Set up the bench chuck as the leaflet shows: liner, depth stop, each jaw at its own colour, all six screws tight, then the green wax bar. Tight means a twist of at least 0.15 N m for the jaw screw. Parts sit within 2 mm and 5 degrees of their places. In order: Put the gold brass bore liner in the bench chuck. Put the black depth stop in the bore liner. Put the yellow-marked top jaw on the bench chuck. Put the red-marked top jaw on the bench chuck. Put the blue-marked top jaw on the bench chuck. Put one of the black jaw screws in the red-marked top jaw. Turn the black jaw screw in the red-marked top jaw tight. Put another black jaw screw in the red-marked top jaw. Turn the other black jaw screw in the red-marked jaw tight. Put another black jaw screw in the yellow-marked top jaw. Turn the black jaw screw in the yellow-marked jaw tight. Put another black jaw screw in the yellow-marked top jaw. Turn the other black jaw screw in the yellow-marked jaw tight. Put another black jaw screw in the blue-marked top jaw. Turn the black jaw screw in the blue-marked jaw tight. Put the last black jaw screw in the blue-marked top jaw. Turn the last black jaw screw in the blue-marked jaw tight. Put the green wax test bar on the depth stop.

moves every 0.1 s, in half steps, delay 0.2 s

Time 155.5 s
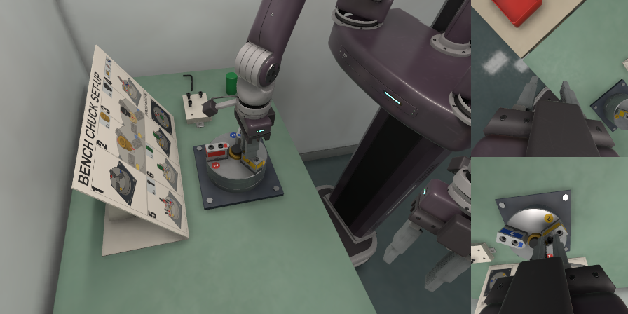C551 R516627356501600500530500405017e543512385 L570601280478594474422499563048e601485318

R503498503500568500500
R501498504500594500500
R501500504501610499500
R501500504501614499500
R501500504500614500500
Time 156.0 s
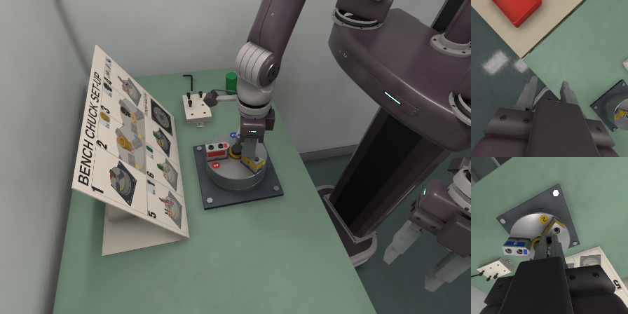C551 R516627356501600500476500403010e543512385 L570601280478594474422499563048e601484318

R501500504500616500500
R503500503501616499500
R503500503501616499500
R503500503500616500500
R503500503500616500500
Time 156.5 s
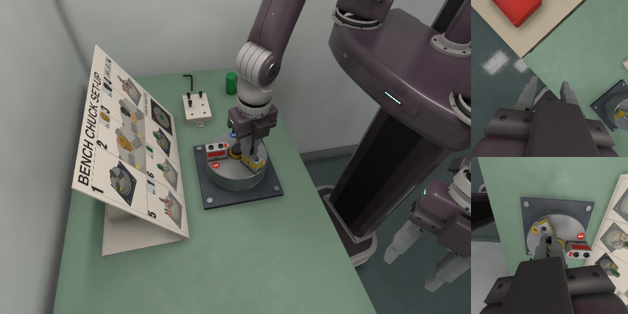C551 R517627356501600500407501464010e543512385 L570601280478594474422499563048e601485318

R503500503500614500500
R501500501500614500500
R501500501500616500500
R501500501499616499500
R501500501499618499500
